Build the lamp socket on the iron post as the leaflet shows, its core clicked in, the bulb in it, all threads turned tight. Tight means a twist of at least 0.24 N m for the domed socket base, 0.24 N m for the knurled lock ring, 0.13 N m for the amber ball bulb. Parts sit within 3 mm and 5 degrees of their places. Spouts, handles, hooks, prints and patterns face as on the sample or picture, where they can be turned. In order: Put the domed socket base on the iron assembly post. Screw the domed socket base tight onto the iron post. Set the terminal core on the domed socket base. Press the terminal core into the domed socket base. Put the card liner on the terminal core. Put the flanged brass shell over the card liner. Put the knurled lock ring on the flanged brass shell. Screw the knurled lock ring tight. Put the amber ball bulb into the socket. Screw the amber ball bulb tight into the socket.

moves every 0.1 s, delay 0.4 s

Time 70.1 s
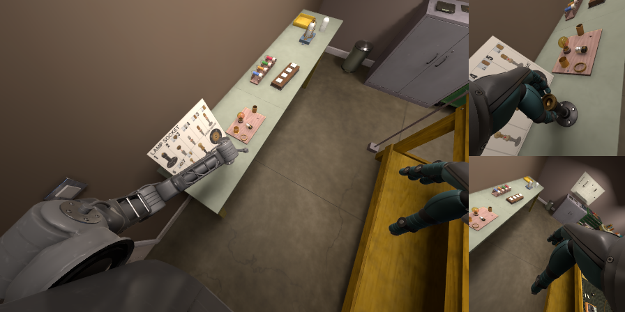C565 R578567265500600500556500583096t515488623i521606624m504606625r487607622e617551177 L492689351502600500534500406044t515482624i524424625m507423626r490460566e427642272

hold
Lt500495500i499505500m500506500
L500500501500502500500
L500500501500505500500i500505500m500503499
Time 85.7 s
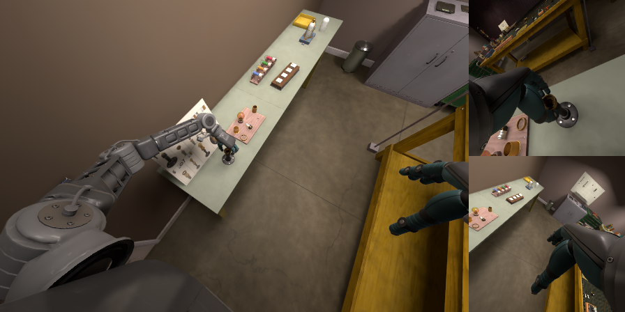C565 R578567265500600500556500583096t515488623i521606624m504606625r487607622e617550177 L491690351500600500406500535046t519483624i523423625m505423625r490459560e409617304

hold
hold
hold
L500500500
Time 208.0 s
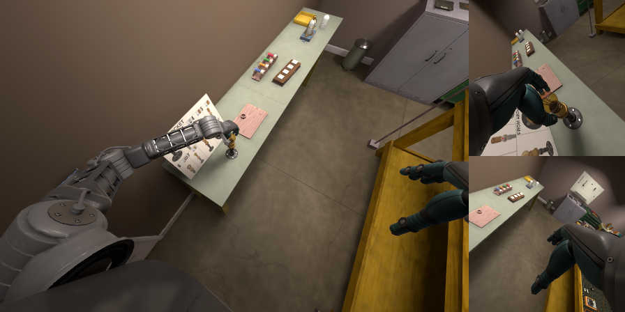C565 R577567265500600500556500583096t515488623i521606624m504606625r487607622e617550177 L497670359500600500448500414055t515488624i524418626m506418626r490460566e401618298

L502500499500462502500
L502500498500483502500
L499501499
hold
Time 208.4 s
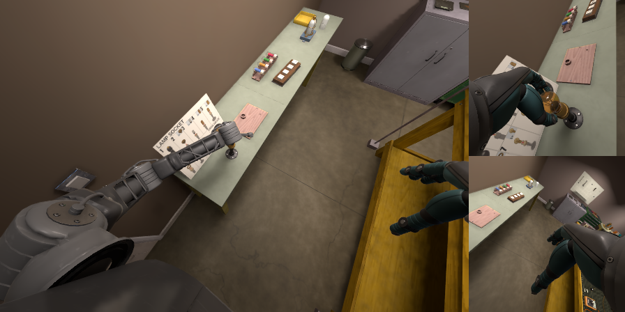C565 R577567265500600500556500583096t515488623i521606624m504606625r487607622e617550177 L497670360500600500537500407055t515488624i524418626m506418626r490460566e427633291

hold
hold
L500500500500502500500t500495500i500505500m500506500
L501500501500505500500
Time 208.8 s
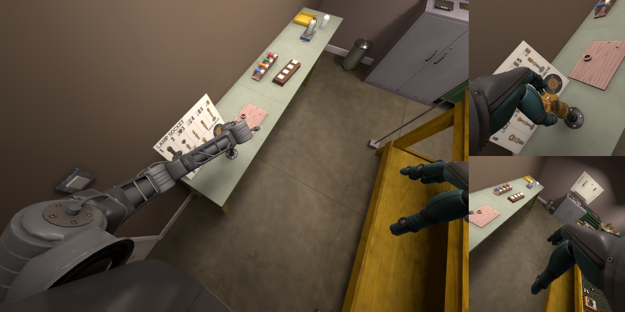C565 R577567265500600500556500583096t515488623i521606624m504606625r487607622e617550177 L497670360499600501551501414055t515488624i524418626m506418626r490460566e433633291

L501500501500509500500t500495500i500505500m500506500
L501500500500515500500t500496500i500500499m500500499e483497503
L500500499500529499500t501500500i500501500m500502499
L500500499500543499500t501495500i500504500m500505499r500500499
L499500499500550499500t501490498i499508499m500508498r500500497e448482508
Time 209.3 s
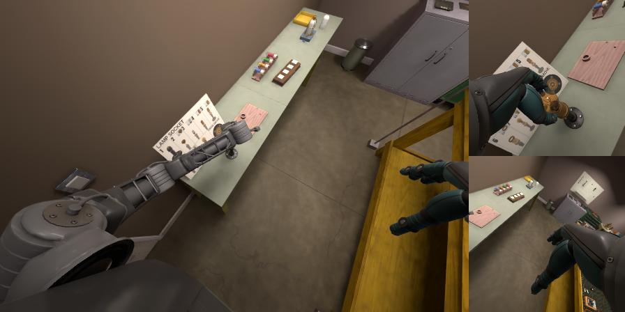C565 R577567265500600500556500583096t515488623i521606624m504606625r487607622e617550177 L497670360499600501547501412047t515484624i524422626m506422626r490460566e431633291

L499500499500552499500t501486498i499508499m500509498
L499499499500552499500r500500497
L499499499500551499500t500487498i499508499m500509498r500500497
L499499499500549499500
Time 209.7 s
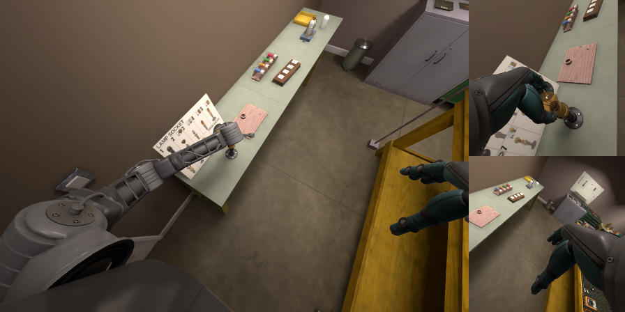C565 R577567265500600500556500583096t515488623i521606624m504606625r487607622e617550177 L497670360499600501510501401046t515484624i524422626m506422625r490460566e419631292

L500499500500546499500r500500497
L500499500500543499500e494467525
L500499500499541499500t502487498r500499497e501465528
L499499501499540500500e510475523
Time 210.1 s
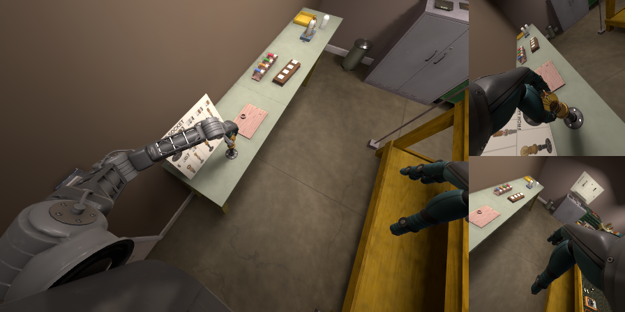C565 R578567265500600501556500583096t515488623i521606624m504606625r487607622e617550177 L497670359499600501433500426044t515482624i523423626m506423625r490459561e400617299

L500499501500541500500
L500499500500543499500r500499498
L499500500500546499500
L499500500500549500500
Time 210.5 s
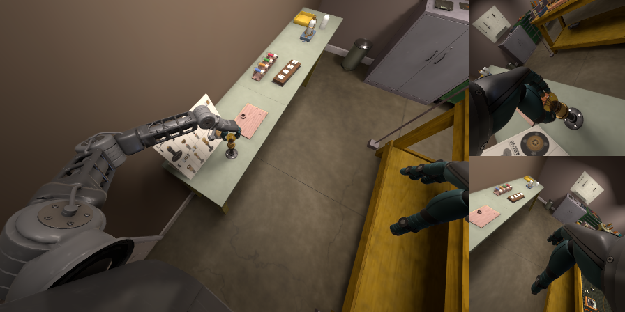C565 R577567265500600501556500583096t515488623i521606624m504606625r487607622e617550177 L496670359500600501404500471044t514482624i523424626m506423625r490459559e398606307

L500500500500552500500
L500500500500553500500
L500500500500552500500
L500500500500552500500
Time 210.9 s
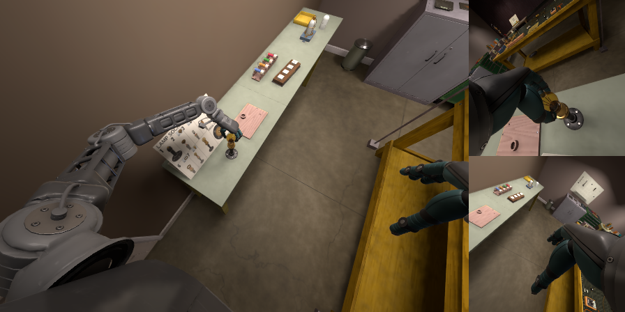C565 R578567265500600500556500583096t515488623i521606624m504606625r487607622e617550177 L496671360501600501405500532044t515482624i523424626m506423625r490458556e409606313

L500500500500539500500
L499500500500519501500
Lt499486498r500499500
L499500500
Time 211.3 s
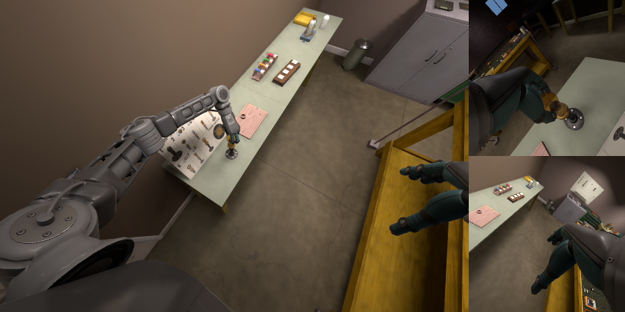C565 R577567265500600500556500583096t515488623i521606624m504606625r487607622e617550177 L496671360501600500452500588044t515482624i523424626m506424625r490458556e432604318

Li500507499m500507498
Lt500493499i500503499m500504499
L499500500500498500500t501500500i500499500m500499500r500501500
L499500500500496500500t501502500i499497500m500498500
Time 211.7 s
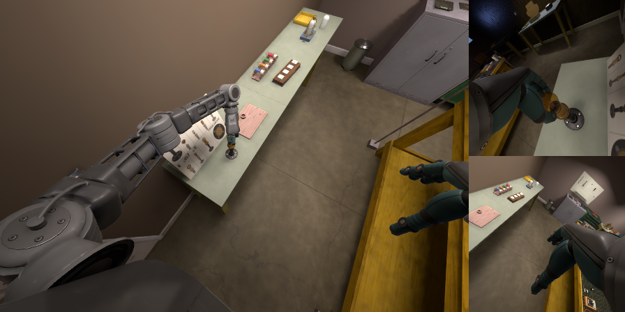C565 R578567265500600500556500583096t515488623i521606624m504606625r487607622e617550177 L496671361501600500486500599044t515483624i523424626m506424625r490457556e444601319

L499500500500495500500t501504500i499496500m500496500
L500500500500489500500t501505500i500495500m500495500r500501503e487501501
L500500500500482500500r500501505
L499500499500469500500t500502500i501498500m500499500r500502507
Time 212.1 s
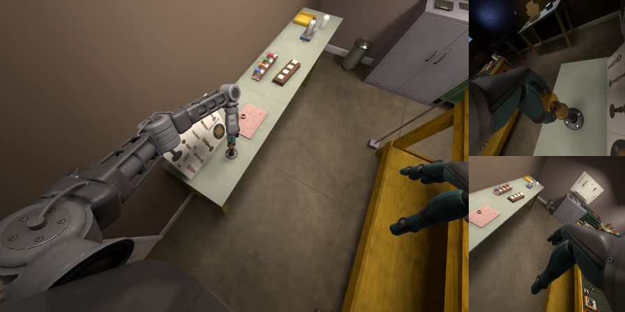C565 R578567265500600500556500583096t515488623i521606624m504606625r487607622e617550177 L496671361501600500485500599045t514484624i524424625m506423626r490457556e443601319

L500500499500455500500r500501506
L499500499500446500500r500501505e439510488
L500499500500444499500r500500503
L500499500500446499500t500499500
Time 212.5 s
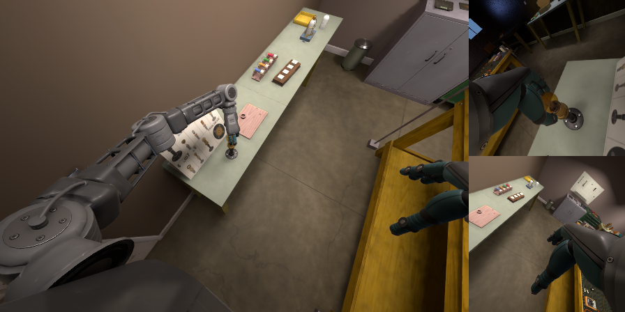C565 R578567265500600500556500583096t515488623i521606624m504606625r487607622e617550177 L496671361500600500469500595055t515488624i523418625m506418626r490459559e438602320

L500499499500451499500
L501499499500455499500
L501500499500458499500
L501500498500459499500e482508485
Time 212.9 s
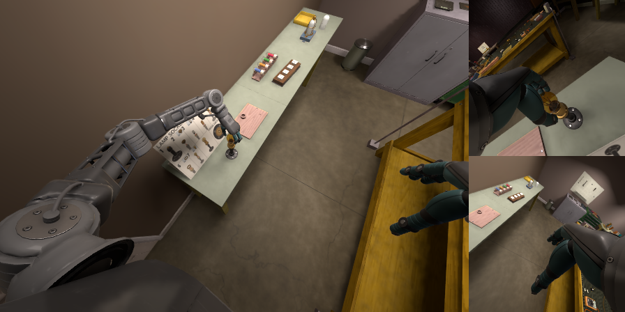C565 R578567265500600501556500583096t515488623i521606624m504606625r487607622e617550177 L496671360500600501414499552056t515489624i524418625m506418626r490460565e415606315

L501500498499459500500e491525477
L501501498499457500500e502538471
L500501500500455500500
L500501501500450500500e518536476
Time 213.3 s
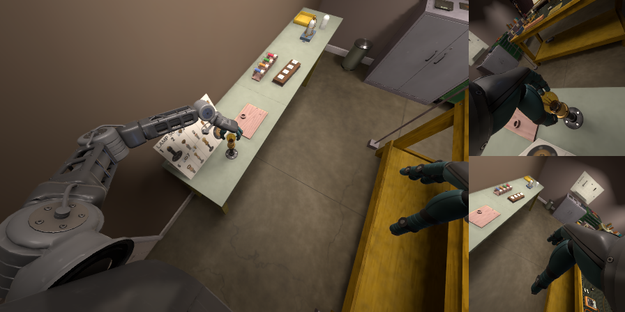C565 R577567265500600500556500583096t515488623i521606624m504606625r487607622e617550177 L496671360500600501401500488055t515488624i524418625m506418626r490460566e400604310

L501500502500446501500
L502501500500443501500
L501500500500442501500
L501501500500442501500
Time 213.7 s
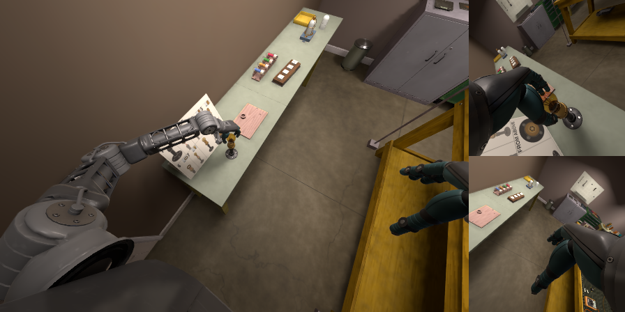C565 R578567265500600500556500583096t515488623i521606624m504606625r487607622e617550177 L497671359500600500431500427055t515488624i524418625m506418626r490460566e401620297

L501501501499444502500
L502500499499460502500e546505499
L501500498499481502500
L499501499
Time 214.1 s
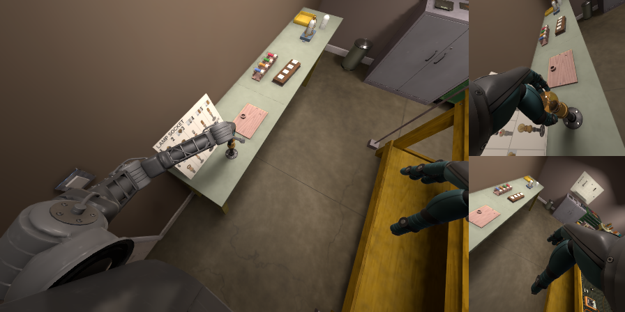C565 R577567265500600500556500583096t515488623i521606624m504606625r487607622e617550177 L497670360500600501495501400055t515488624i524418625m506418626r490460566e415630292

hold
hold
L500500500500500500500
L500500500500501500500t500495500i500505500m500505500
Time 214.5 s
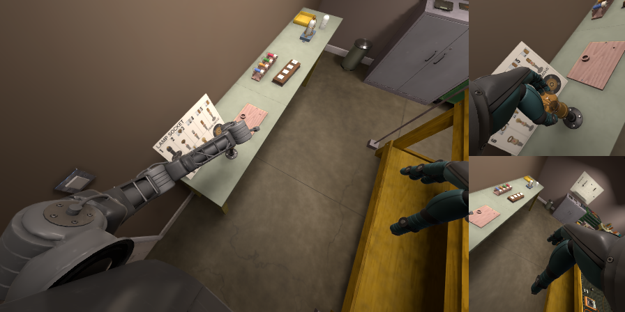C565 R578567265500600500556500583096t515488623i521606624m504606625r487607622e617550177 L497670360500600500550501413055t515488624i524418625m506418626r490460566e433634290

L501500500500502500500
L501500500500505500500t500495500i500505500m501506500
L501500500500510500500t500496500i500505500m501500500
L500500500500517500500t500496500i499500500
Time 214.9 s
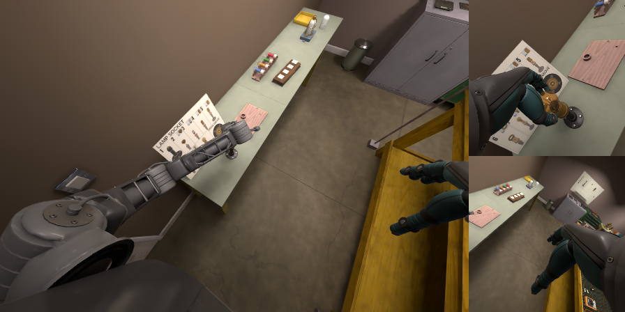C565 R577567265500600500556500583096t515488623i521606624m504606625r487607622e617550177 L497670360499600500551501414055t515488624i524418625m506418626r490460566e433634290

L500500499500532499500i499502500m500504499
L499500499500545499500t501492499i499505499m500507498r500500498e451488506
L498500499500551499500t502487498i500508499m499510498r500500497
L499500499500552499500t501487498r500500497
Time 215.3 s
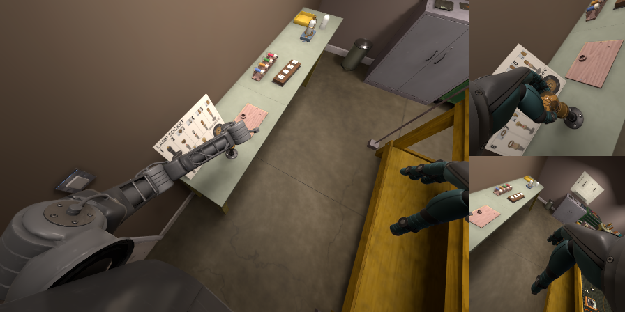C565 R578567265500600500556500583096t515488623i521606624m504606625r487607622e617550177 L497670360499600500537501407046t515483625i524422626m507421626r490460566e429633291

L499500499500552499500t500486497i500508499m500509498r500500497
L499500499500551499500r500500497
L499499500500548499500i499509499r500500497
L500499500500545499500m500510498r500500497
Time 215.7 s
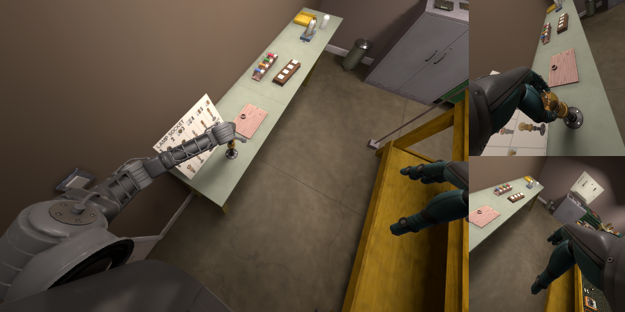C565 R578567265500600501556500583096t515488623i521606624m504606625r487607622e617550177 L497671359499600501478500402044t516482624i524423625m506423625r490460564e414629292

L500499500500543499500e495469524
L500499500499541499500t501487498i499508499r500499497e502469526
L499499501499540499500
L499499501500542500500
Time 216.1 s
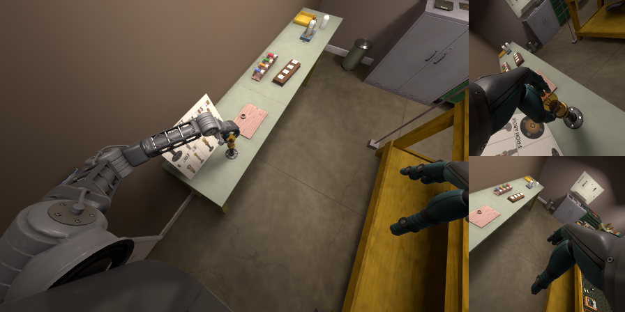C565 R578567265500600501556500583096t515488623i521606624m504606625r487607622e617550177 L497671359499600501415500447044t515481624i524423625m506423626r490460559e399615301

L500500500500545500500t501486498r500499499
L500500500500549500500
L500500500500551499500
L500500500500552500500
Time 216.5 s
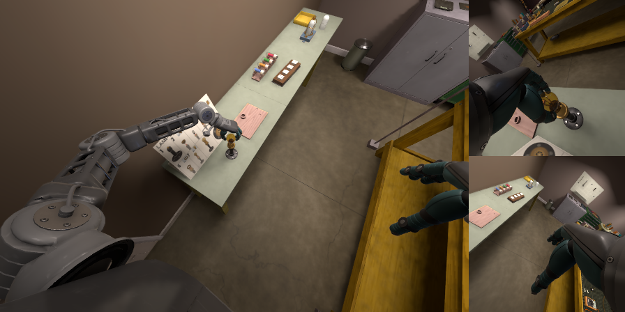C565 R578567265500600500556500583096t515488623i521606624m504606625r487607622e617550177 L496671360500600501400500503044t515482624i524424626m506423626r490459557e403608309

L499500500500552500500
L500500500500552500500
L500500500500550500500
L500500500500534501500
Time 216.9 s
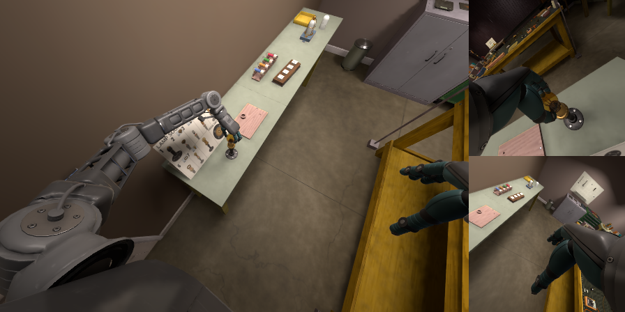C565 R577567265500600500556500583096t515488623i521606624m504606625r487607622e617550177 L496671360501600501421501561044t515482624i524424626m506424626r490458556e416608314

L500500500500514501500
L499500500
hold
Lt500488498i500505499m500506498r500499500
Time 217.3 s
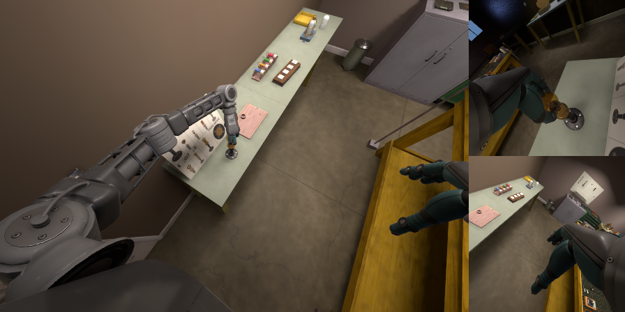C565 R578567265500600500556500583096t515488623i521606624m504606625r487607622e617550177 L496671361501600500480501598044t515483624i524424626m506424626r490458556e440603319

L499500500500499500500t500495500i500502500m500502500
L499500500500498500500t500501500i500499500m500499500r500501500
L499500500500496500500t500503500i500497500m500497500r500501500
L499500500500493500500t500505500i500495500m500495500
L500500500500487500500t500505500i500495500m500495500r500501504
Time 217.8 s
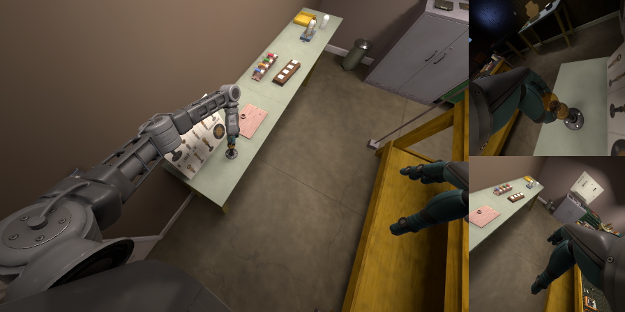C565 R577567265500600500556500583096t515488623i521606624m504606625r487607622e617550177 L496671361501600500486500599044t515483624i524424625m506424626r490458556e444602319

L500500499499479500500t500503500r500501505e476505499
L500500499500466500500i500499500m500499499r500501507
L499500500500455500500t500499500r500501506
L499500500500449500500
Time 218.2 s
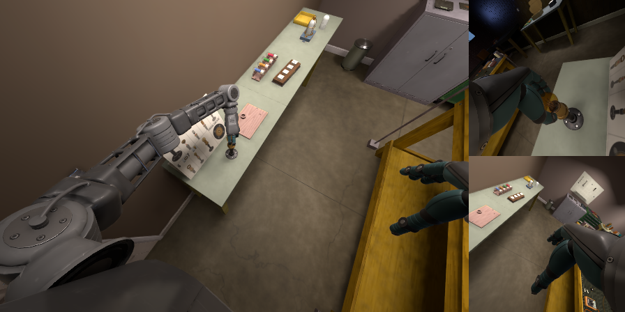C565 R578567265500600500556500583096t515488623i521606624m504606625r487607622e617550177 L496671361501600500480500598050t515486625i524421626m506421626r490458556e442602319

L500500499500448499500r500500502e443507484
L500499499500448499500r500500501
L500499500500449499500
L501499499500452499500
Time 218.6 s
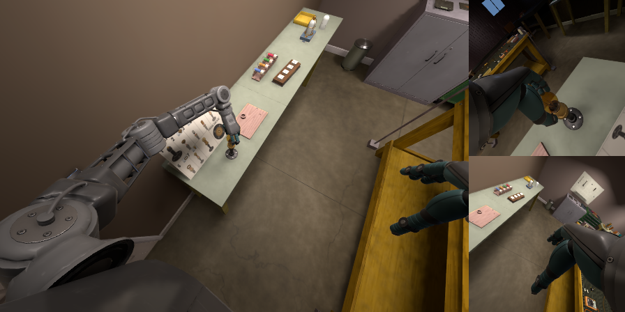C565 R577567265500600500556500583096t515488623i521606624m504606625r487607622e617550177 L496671360500600501439500579056t515489625i524418626m506418625r490460563e427606317

L501499498500455499500e474506483
L501500498500456500500e486523475
L502501499499455500500e499538467
L501501500500453500500e508539467
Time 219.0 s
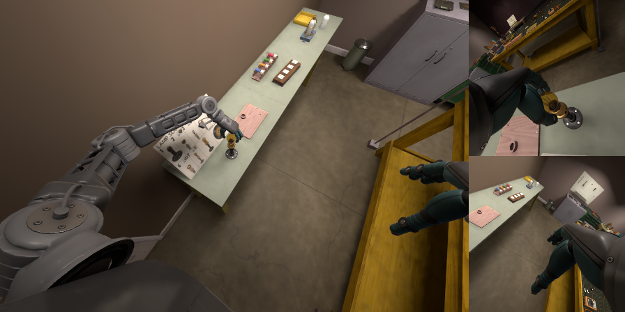C565 R577567265500600500556500583096t515488623i521606624m504606625r487607622e617550177 L496671360500600501401499517055t515488625i524418626m506418625r490460566e406608310

L500501501500450500500
L500500500500448501500
L501500500500447501500
L502501500500447501500
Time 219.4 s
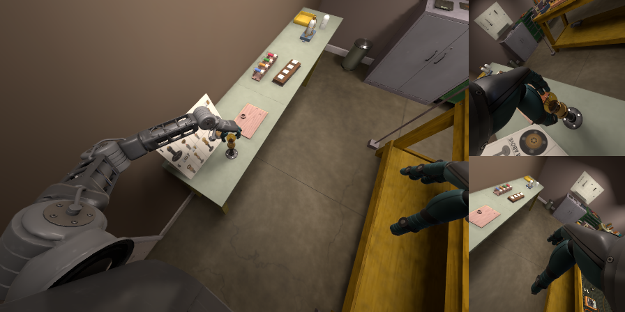C565 R578567265500600500556500583096t515488623i521606624m504606625r487607622e617550177 L497671359500600500415500447055t515488625i524418626m506418625r490460566e401619297

L502501500500447501500
L502501500499452501500
L502500499499471502500
L501500499500489502500
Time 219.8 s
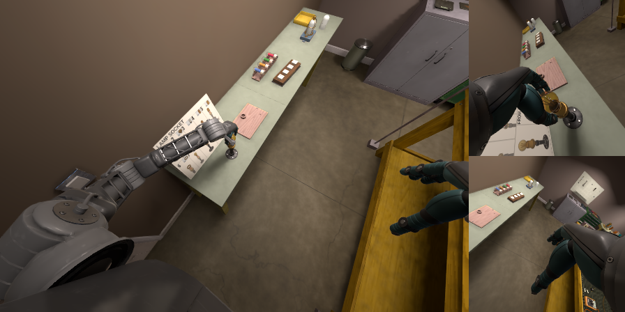C565 R577567265500600500556500583096t515488623i521606624m504606625r487607622e617550177 L497671359500600500464500407055t515488625i524418626m506418625r490460566e409629290

hold
hold
hold
L500501500t500499500i500501500m500501500
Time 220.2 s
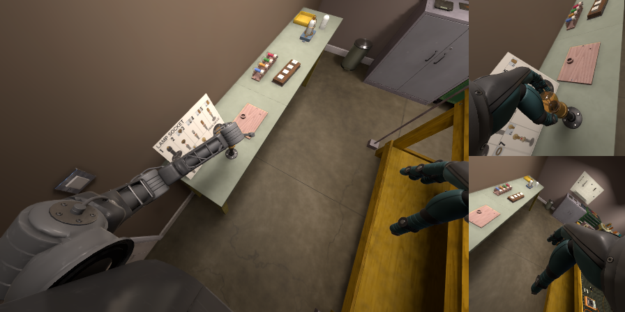C565 R578567265500600500556500583096t515488623i521606624m504606625r487607622e617550177 L498671360500600500526500403055t515488625i524418626m506418625r490460566e427636286

L500501500499502500500t500495500i500505500m500505500
L501500500500505500500
L500500501500509500500t500496500i500505500m500505500
L500500500500515500500t500496500i500501500m500499500
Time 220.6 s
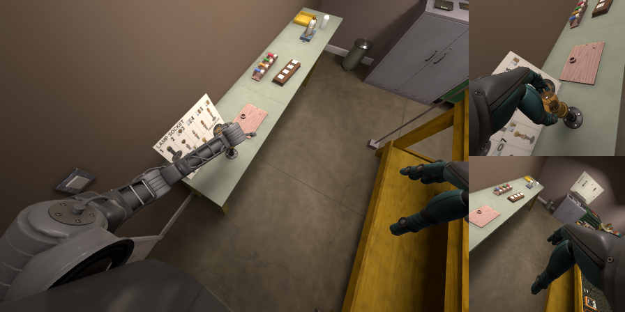C565 R577567265500600500556500583096t515488623i521606624m504606625r487607622e617550177 L497670360499600501528501404055t515488625i524418626m506418625r490460566e428636286

L499500500500530499500t500496500
L499500499500545499500t500494499i499504499m500503499e453483510
L498500499500553499500t501488498i499509499m500508499r500500497
L499499500500555499500t501482496i499512498m500511498
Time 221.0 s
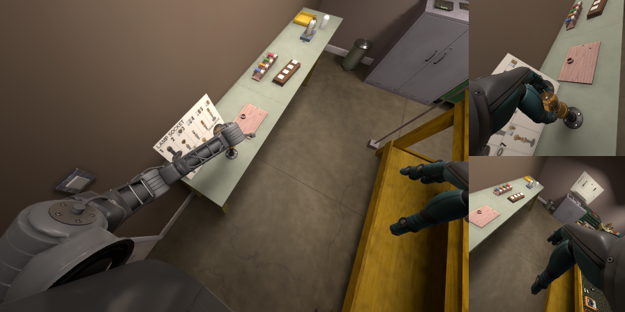C565 R577567265500600500556500583096t515488623i521606624m504606625r487607622e617550177 L498671360499600500521501402047t515484625i524422626m506422625r490460566e427635286

L499499500500552499500r500500497
L498499500500549499500t501481496i499512498m500511498r500500497
L499499500500547499500
L499499501500545499500r500500497e498476523
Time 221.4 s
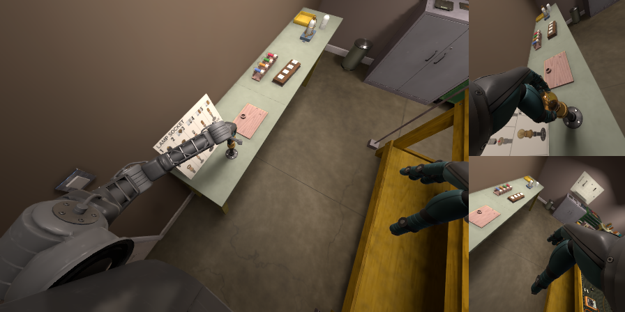C565 R578567265500600501556500583096t515488623i521606624m504606625r487607622e617550177 L497671359499600500456500410044t515481624i524423625m506422625r490460564e406626292

L499499501500543499500i499512498m500511497r500499497
L499499501500544499500
L500499501499546499500
L500499501499533499500r500499498
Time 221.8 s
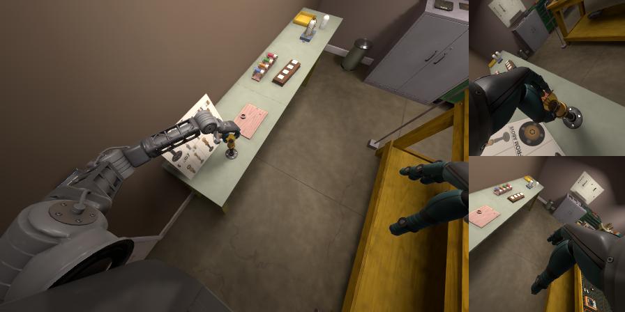C565 R578567265500600500556500583096t515488623i521606624m504606625r487607622e617550177 L497672359499600501408500460043t515481624i524424625m506422625r490460561e401615301

L500498500500515499500
hold
Lt498481496r500499499
hold
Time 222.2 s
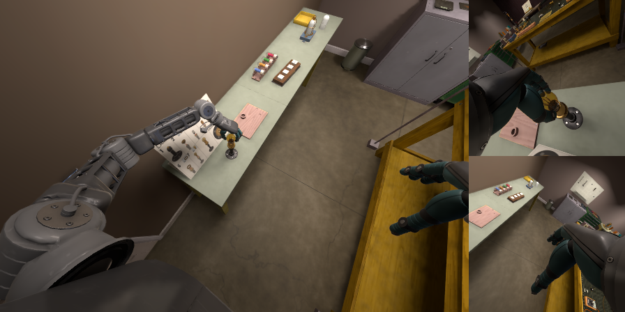C565 R577567265500600500556500583096t515488623i521606624m504606625r487607622e617550177 L496672360500600501401500515043t516481624i524424625m506423625r490459558e407613307

L500499499500506500500
L500499500500512500500
L500499500500511500500t497481496
hold
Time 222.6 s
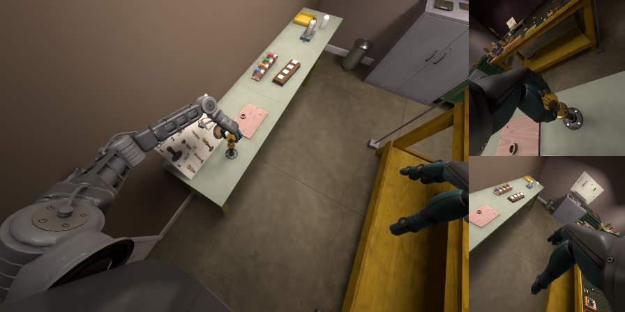C565 R578567265500600500556500583096t515488623i521606624m504606625r487607622e617550177 L496672360501600501404500527043t517481624i524424625m506423625r490458556e410613308

hold
L500499500500506500500
L500499500500510500500
L500499499499508499500t495481495
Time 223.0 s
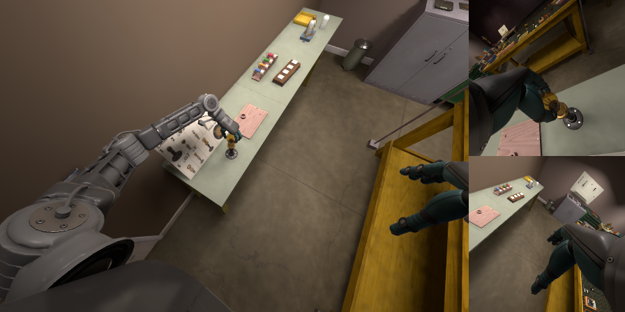C565 R578567265500600500556500583096t515488623i521606624m504606625r487607622e617550177 L496672360500600501408500539043t517481624i524424625m506423625r490457556e413613309

L499499499t492480495m501509498
L499499499500502500500
hold
Lt490481495
